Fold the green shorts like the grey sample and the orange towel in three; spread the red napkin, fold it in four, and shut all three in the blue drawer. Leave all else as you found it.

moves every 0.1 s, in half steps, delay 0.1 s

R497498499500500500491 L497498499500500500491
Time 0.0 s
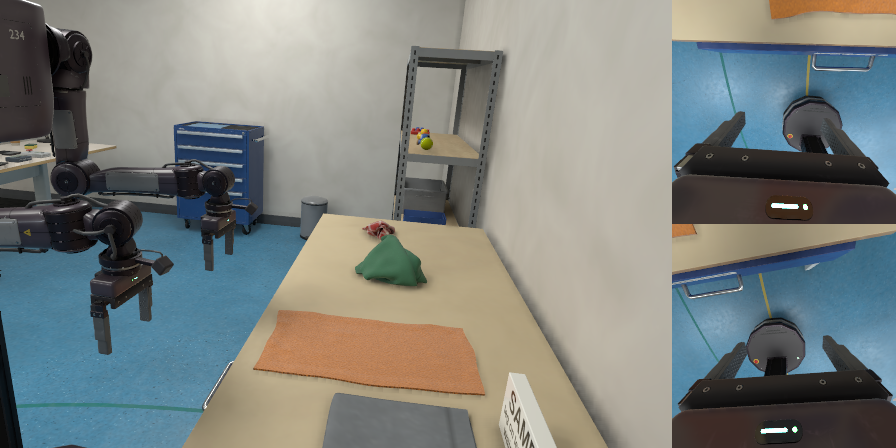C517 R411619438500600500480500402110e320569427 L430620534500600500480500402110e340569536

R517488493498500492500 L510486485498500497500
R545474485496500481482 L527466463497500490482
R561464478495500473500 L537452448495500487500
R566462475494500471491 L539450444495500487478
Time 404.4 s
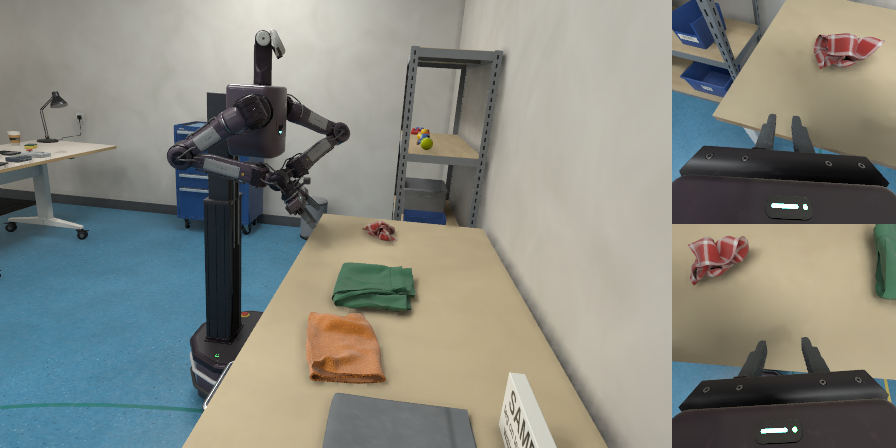C517 R488634672565576501501500400050e364574671 L490639753578562505506500400022e506560800

Re511506424
Re515506426
Re517504427
Re523504429
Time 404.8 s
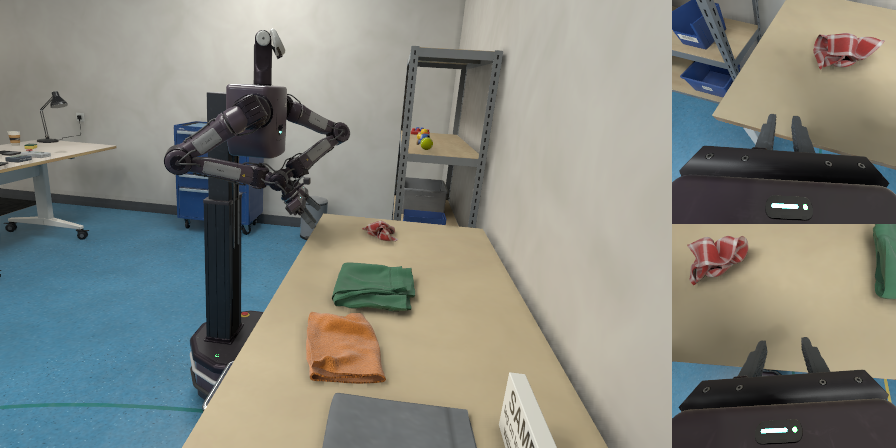C517 R488634672565576501501500400050e366575654 L490639753578562505506500400022e506559800

R501498502e528506433 L503498501500500500505
R524494505500502504500e543532454 L527490503501504506500
R546492508500502507497e560560500 L557482506501508513511
R560490511499502510500e566574526 L571480507500510516500
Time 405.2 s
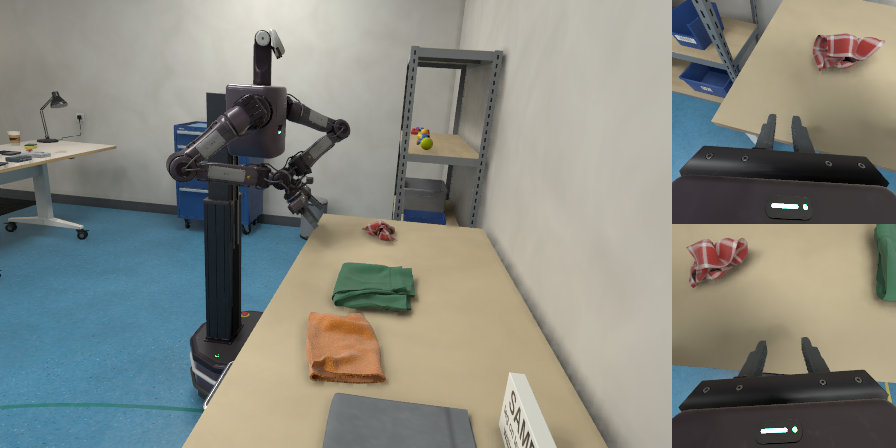C517 R492633673563577500500500400050e373578641 L495638754576565504504501400026e507556803

R563490516499504510500 L572480504498510517506
R560492516501504509500 L568482502498510517500
R559492517501502509500 L565484496499510514505
R560494516500502512500 L563490493499510514500e432518577
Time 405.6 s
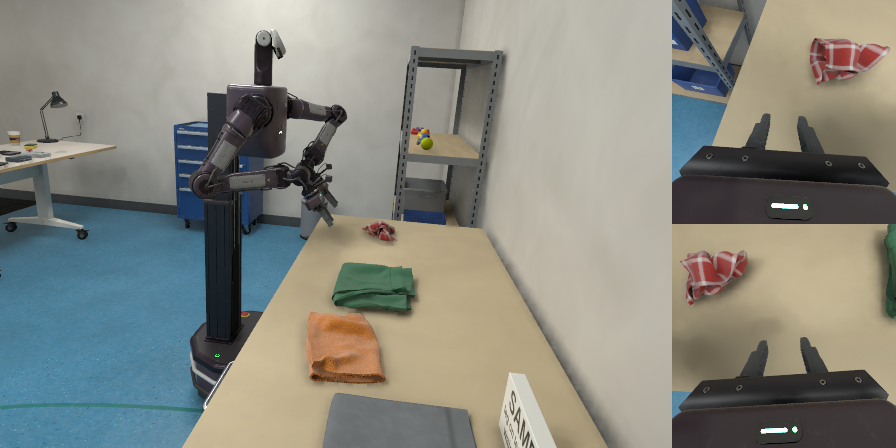C517 R506632676557582499498500400047e389594646 L511634754567574498497500400044e502541821

R562498515500504512500 L565494492500510516500e444536551
R563500516500502512500 L567498491501508518500e479530512
R563502516501500513497 L566500489502506520500e510514485
R562502519502500515500 L562500487503504521500e528502472
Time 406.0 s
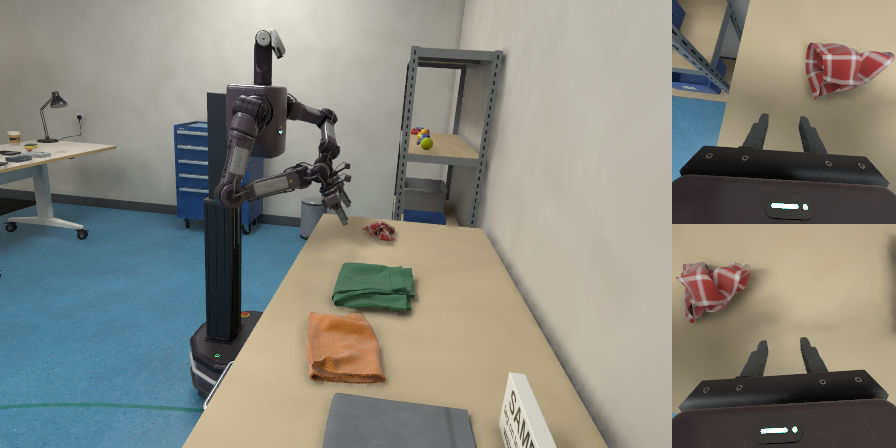C517 R520632680549587498496499400047e412603646 L526633753556582494490500401044e491547831

R561504520502500515500 L557502487503502521500e535494468
R561506520500500516500 L556502488502502522500
R562506522500500516500 L557502487502502522500
R564508523502500515500 L556504485503504521500
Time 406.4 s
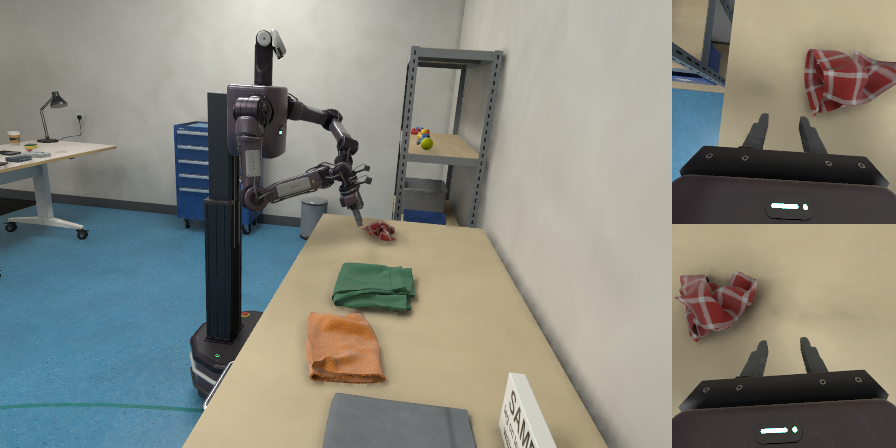C517 R535633684538593498496499400047e431606655 L540634750541591495488500401044e497546825

R562510522501500513500 L553504487503504521500
R537506515501500509500 L532502491502502515500
hold
hold
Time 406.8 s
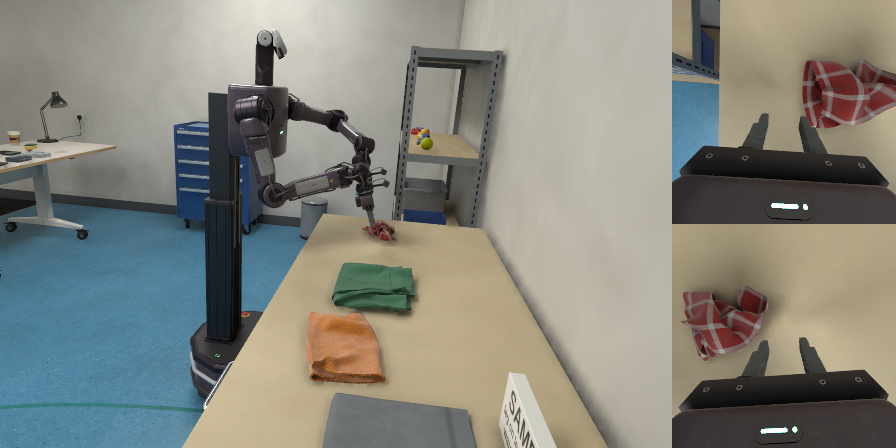C517 R546636688529596499496500400044e447604663 L549636748528596495486499401044e503546817

L496496500
hold
hold
hold
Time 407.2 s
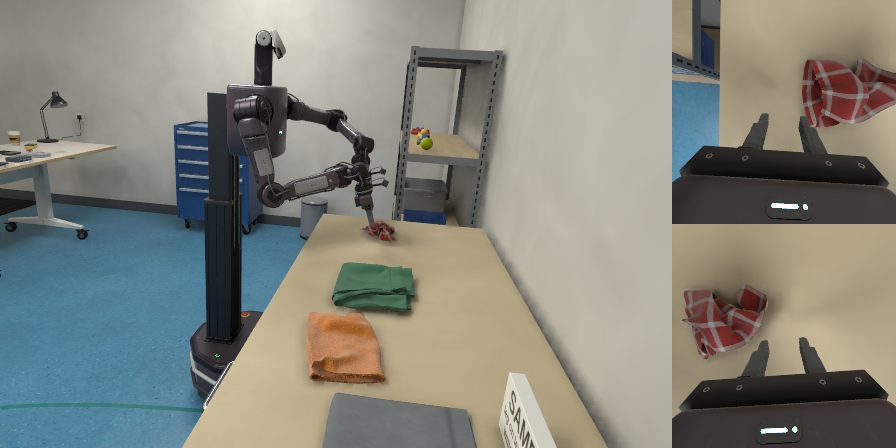C517 R545635688530596499496500400044e446604664 L549635748529596495486500401044e503546817

R499498498
hold
hold
hold
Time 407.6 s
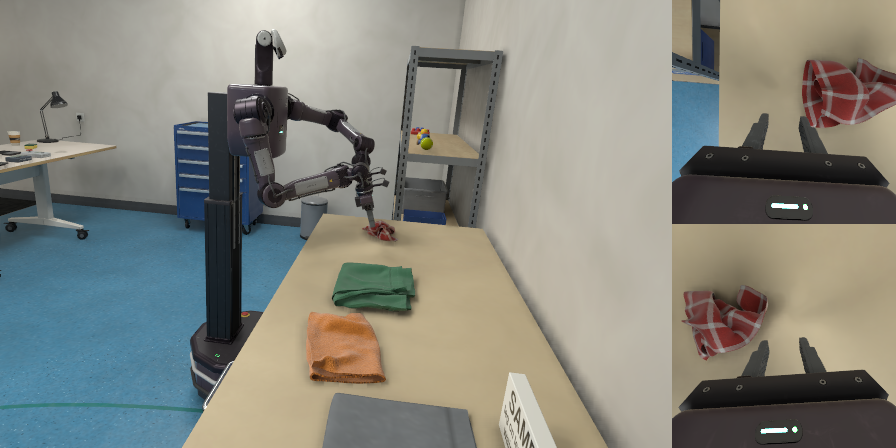C517 R546635688530596499496500400044e447604664 L549635748529596495486500401044e503546817

hold
R498500497 L499498498
hold
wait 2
L499500494489500497500
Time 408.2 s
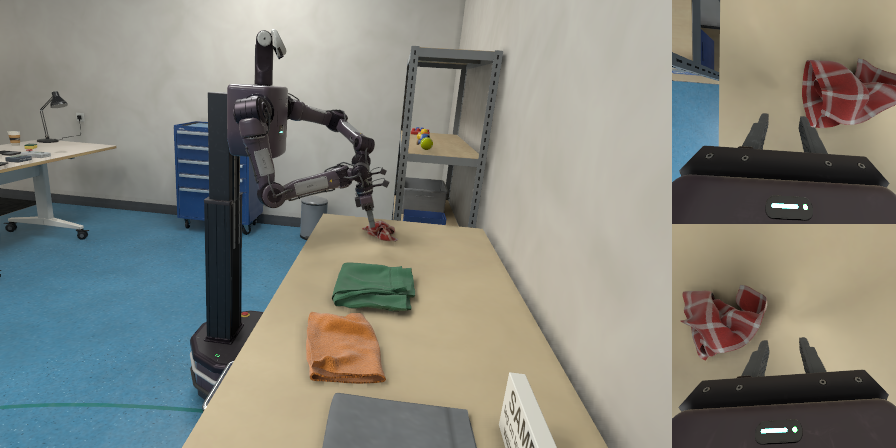C517 R546635688530596499496500400044e446604664 L549635748529596495486500401044e503546817

L498500489476498495500
L497502488472496496500
L501502486471498494500
L500504484471498494500
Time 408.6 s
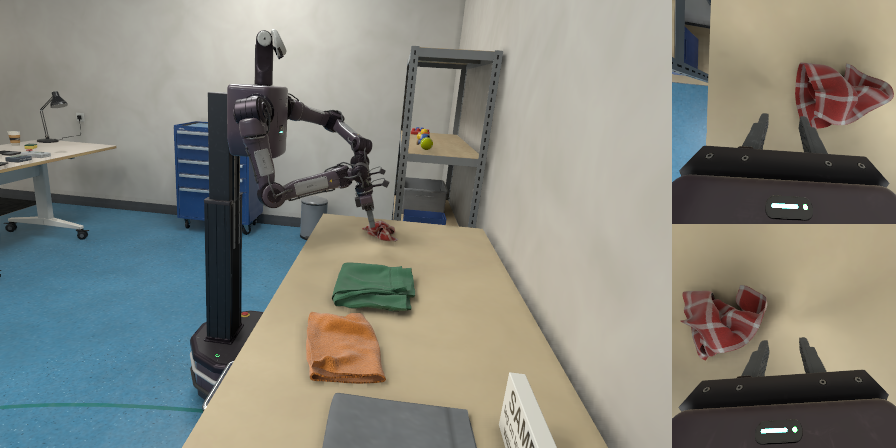C517 R546635688530596499496500400044e446604664 L549636746531593483487486402044e498547823

L502504483472498496500e474506527
L502506480472498496500e479506519
L501506478472498496500
L501508478472498496500
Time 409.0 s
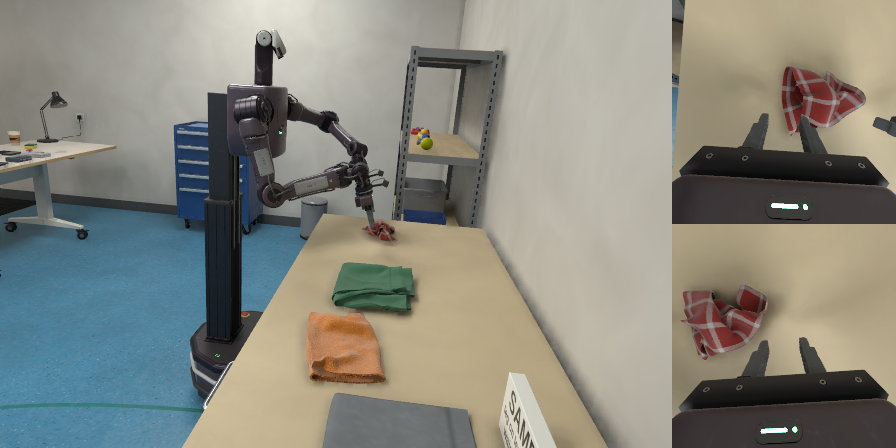C517 R546635688530596499496500400044e446604664 L550637743535586463488465407044e492549830

L502508480471496494500
L501508478471496494500
L503508477472498496500
L505512476476500498500
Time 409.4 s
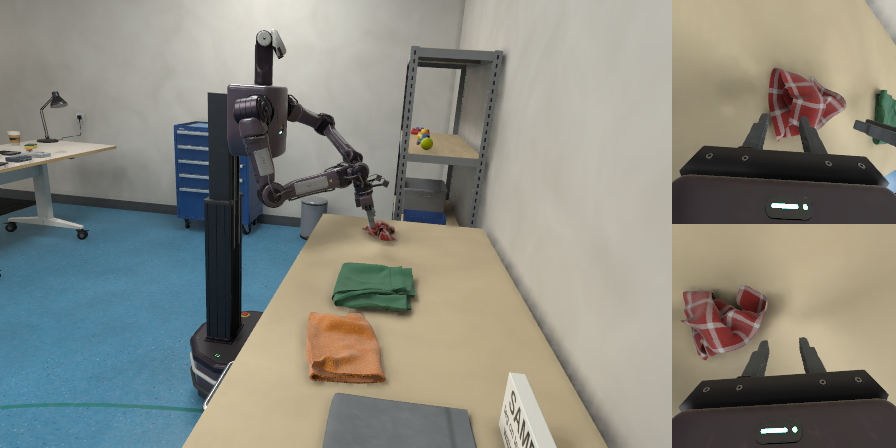C517 R546635688530596499496500400044e446604664 L551639738539575447489446416044e487553833

L505516474478500502500
L508516470479500503500
L507514468480500502500
L505508469
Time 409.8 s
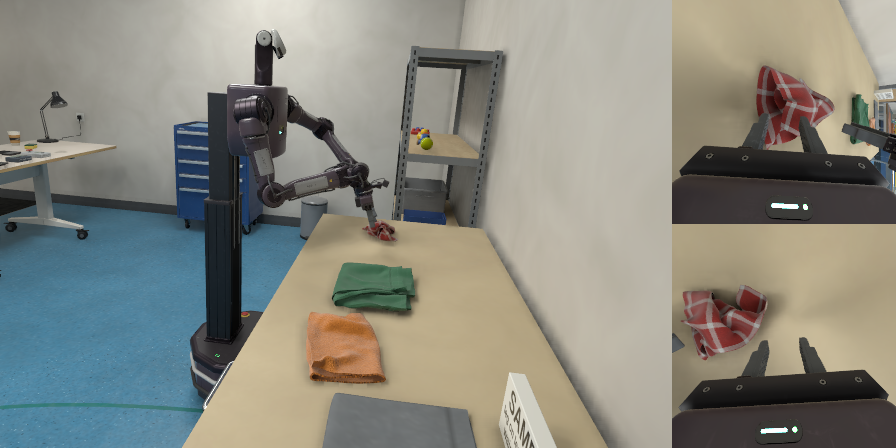C517 R546635688530596499496500400044e446604664 L553643733539564434489432427044e487558830

L502502468
L500500468500500500500
L499502470e517504481
L499500482
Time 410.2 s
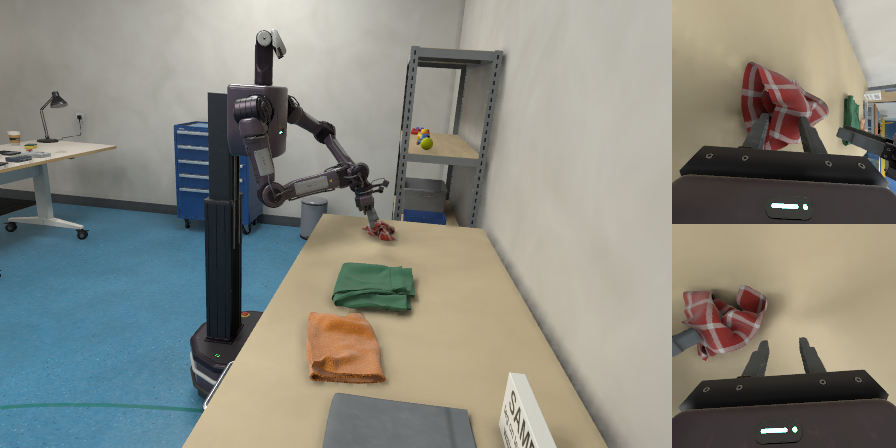C517 R546635688530596499496500400044e446604664 L554644726538561431489429431044e489562826

hold
hold
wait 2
L498498497
hold
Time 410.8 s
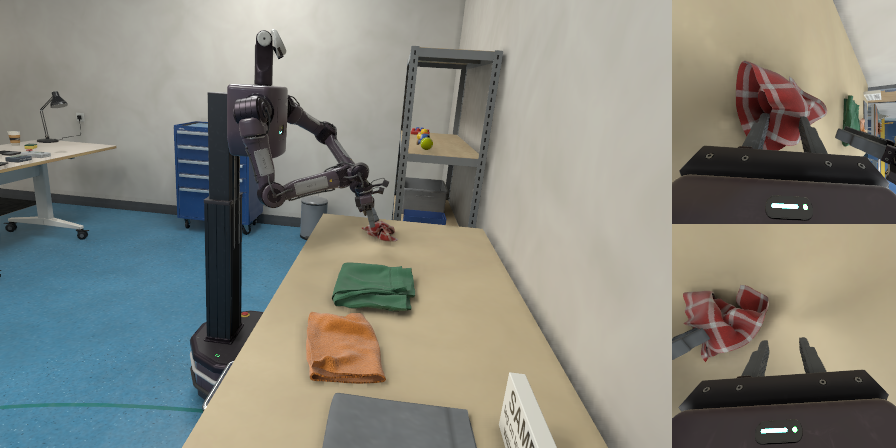C517 R546635688530596499496500400044e446604664 L554645724538561431490429431044e490562825

L497498499506500499500
L495500503514498496497
L492502502519498496496
L492504502520500498508
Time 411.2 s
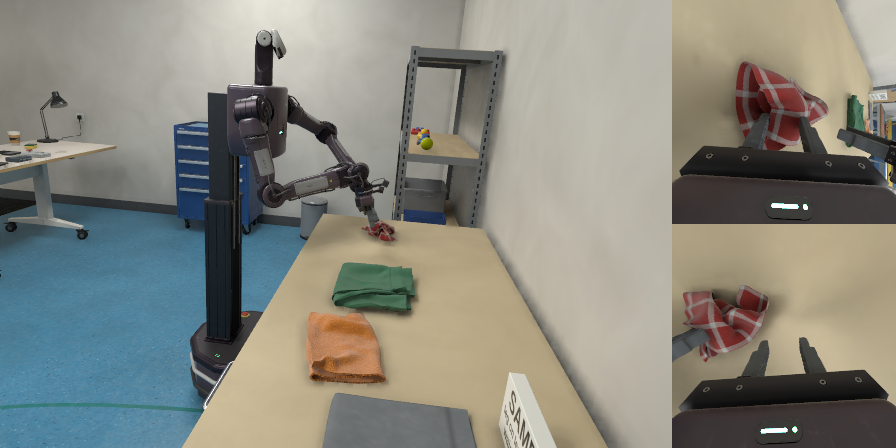C517 R546635688530596499496500400044e446604664 L554645724540564434489432427044e491561825

L494502501522500498500
L497502502521500497500
L496504500521500497500
L497504502524500497500
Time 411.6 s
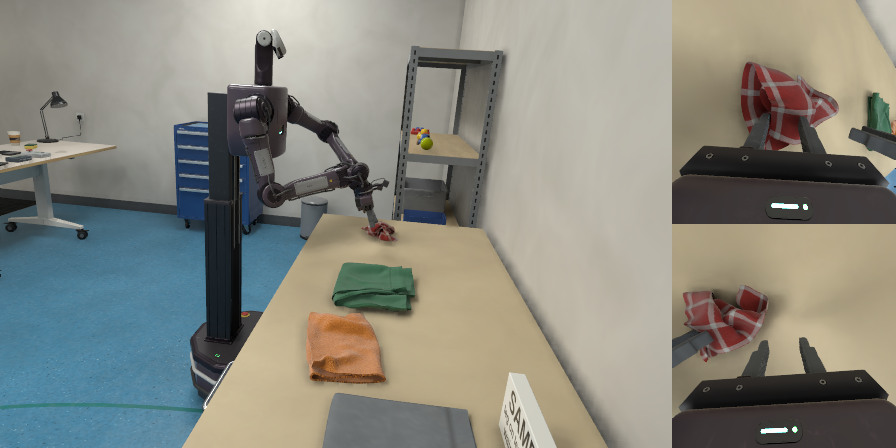C517 R546635688530596499496500400044e446604664 L553646725541573445488445417042e493560823

L496504500526500496497
L495506499527500495508
L492508495526500496500e529496462
L494508494526498496500
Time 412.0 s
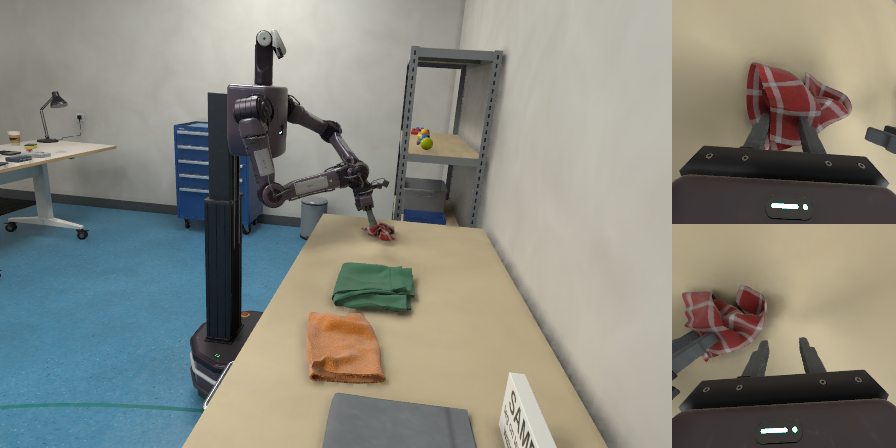C517 R546635688530596499496500400044e446604664 L552647725543581460486462409039e497559818

L498504497520498498500
L496500498509500499500
hold
hold
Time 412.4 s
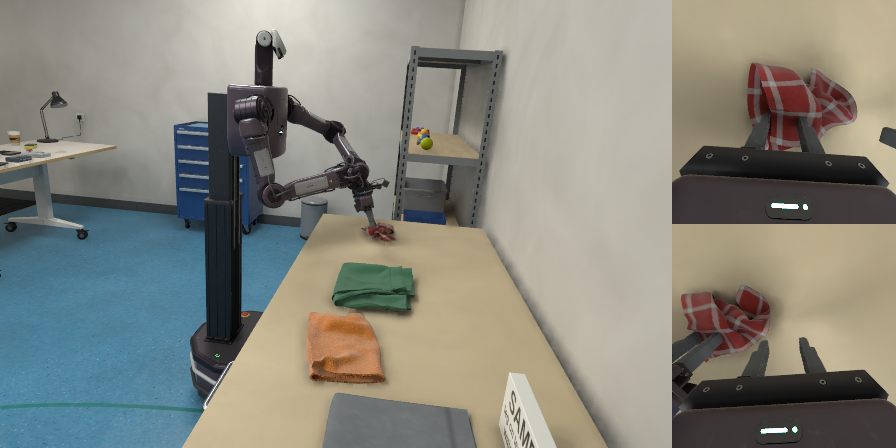C517 R546635688530596499496500400044e447604664 L552648724545585472487475404040e501559813

R497498499
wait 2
L497500499500500500490
L498500501500500500490
L498498501500500500490
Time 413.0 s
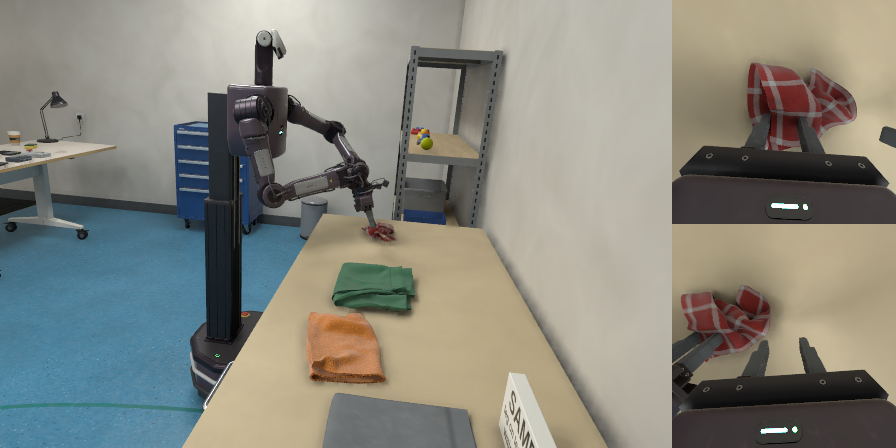C517 R546635688530596499496500400044e446604663 L552648724545585472486475404040e501559813

hold
hold
hold
L499498498500500500493
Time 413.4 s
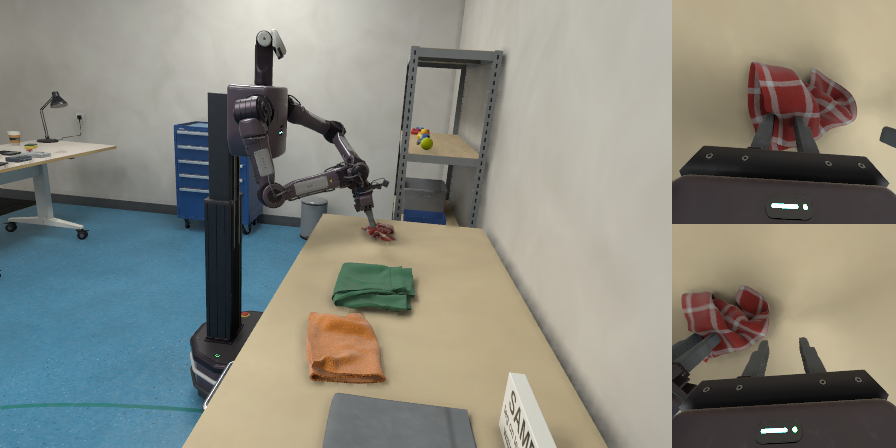C517 R546635688530596499496500400044e446604663 L552648724545585471487475404030e501559813

hold
L496498498
L496498498
hold
L499498498500500500492
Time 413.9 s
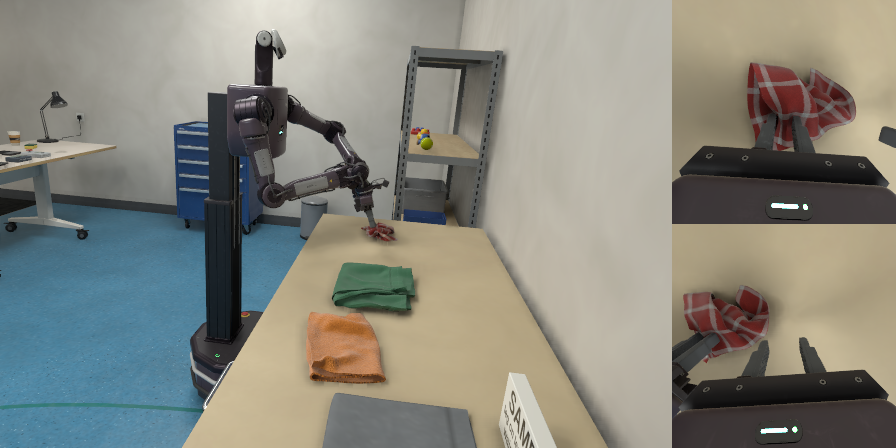C517 R546635688530596499496500400044e446604663 L552648724544585471487475404023e501559813

hold
hold
hold
L497498499502500499494
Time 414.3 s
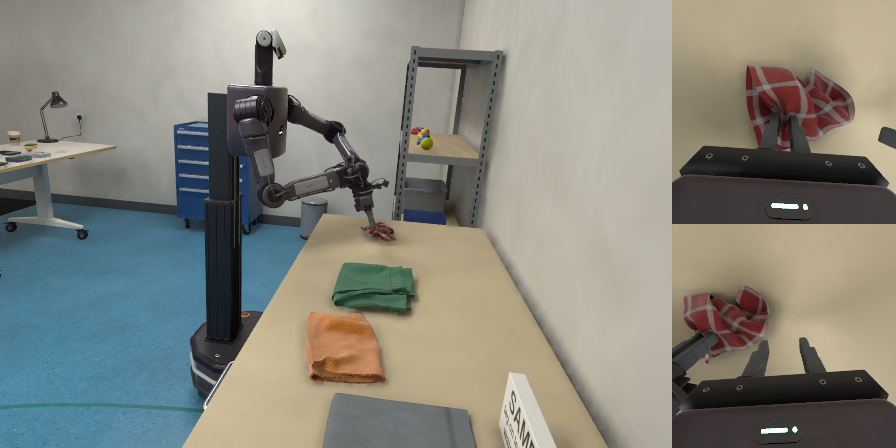C517 R546635688530596499496500400044e446604663 L552648724544585471487475404015e501559812

L496498498
hold
hold
L499498498500500500495
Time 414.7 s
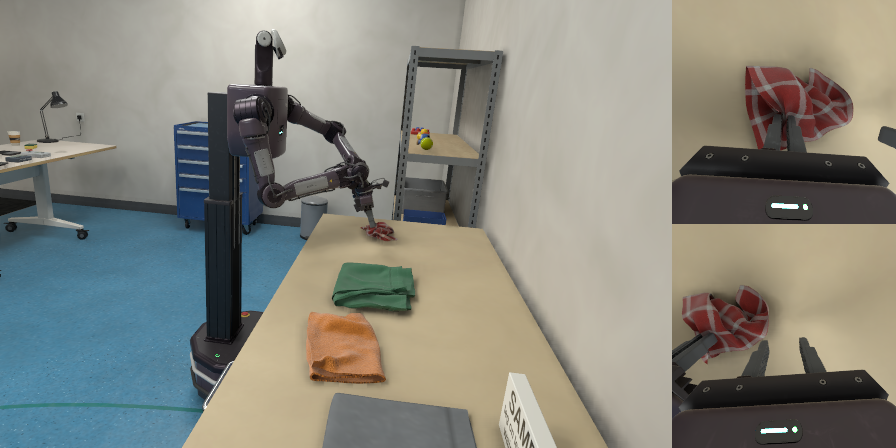C517 R546635688530596499496500400044e446604663 L551648724545585472487475404008e501559812

hold
hold
hold
L496498498
L498496497
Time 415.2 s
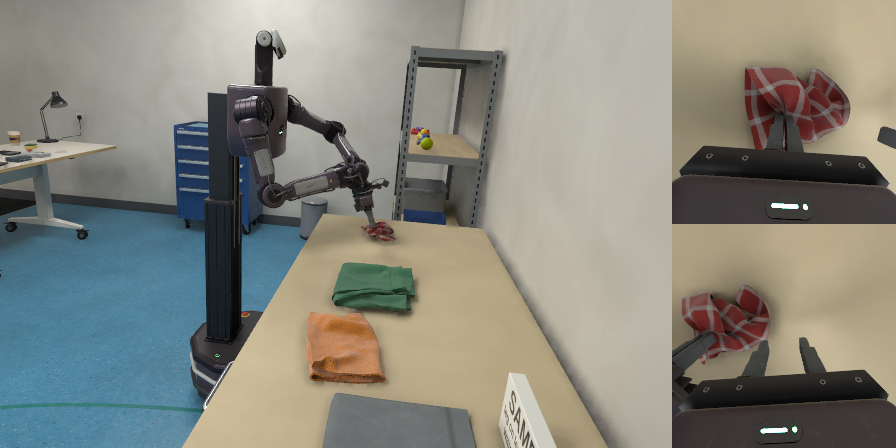C517 R546635688530596499496500400044e446604663 L552648724545585472487475404003e501559812

hold
hold
hold
hold
L501488502
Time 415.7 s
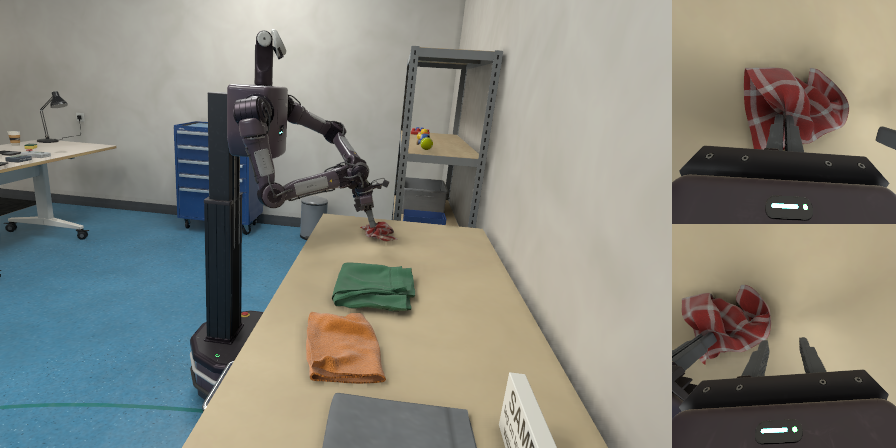C517 R546635688530596499496500400044e446604663 L552648723545585472487475404003e502559812

L504476507
L505472509
L504474511
L504472511
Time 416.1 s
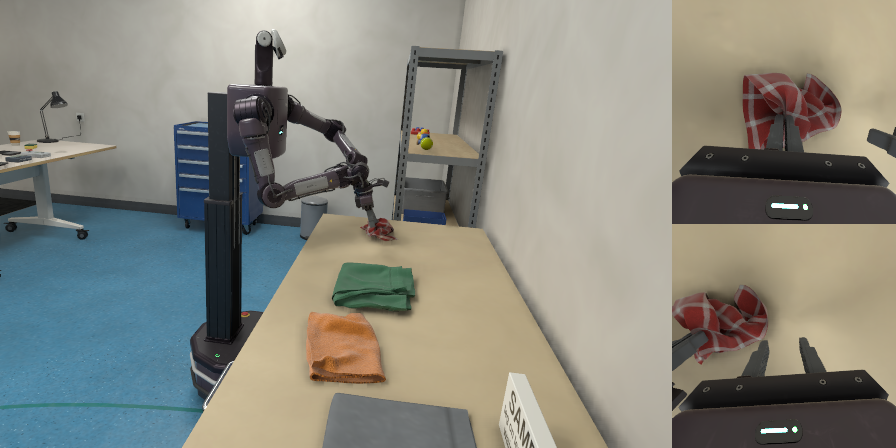C517 R546635688530596499496500400044e446604663 L553643725545585472486475404003e501557813

L506472510
L507472512
L505472513e501482509
L505472516e500480512
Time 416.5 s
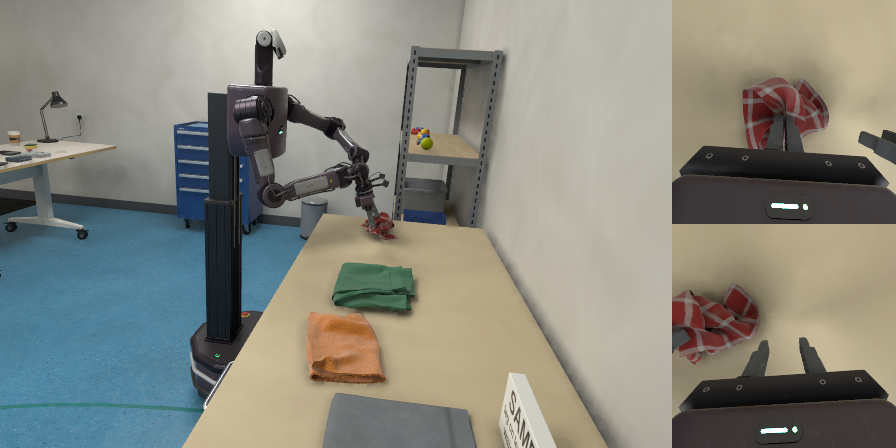C517 R546635688530596499496500400044e446604663 L555637728545585472487475404003e501555816

L506474518
L506474518
L506474518
L502482511
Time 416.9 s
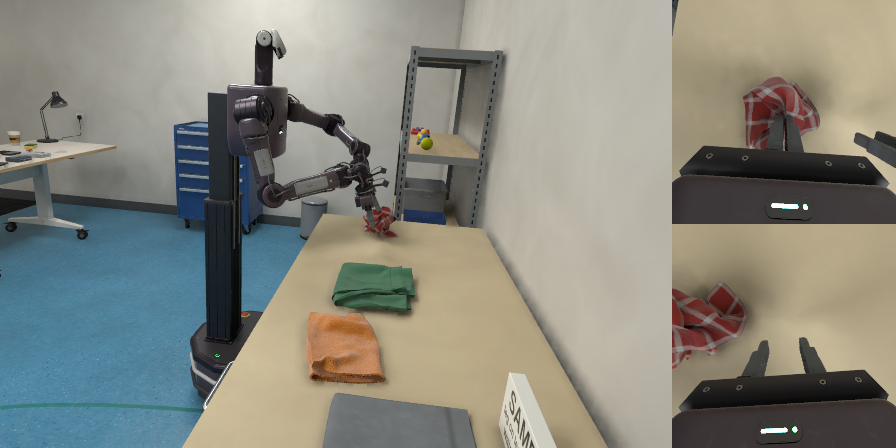C517 R546635688530596499496500400044e446604664 L556632732545585472487475404003e500551819

hold
L499498498
hold
hold
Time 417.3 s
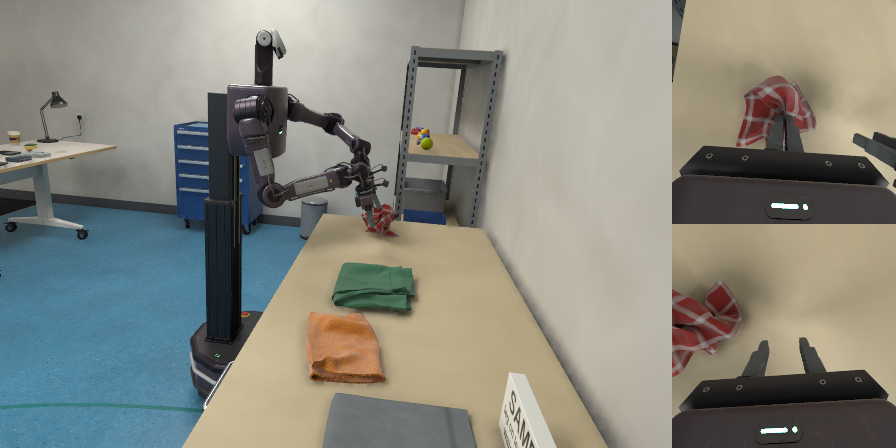C517 R546635688530596499496500400044e446604664 L557630733545585472487475404003e499550821

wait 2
R496498498499498498500
R488494495491492493500 L501492497499500498500
R479488492485484490500 L506484494
R475484489481480488500 L507480491501500497500
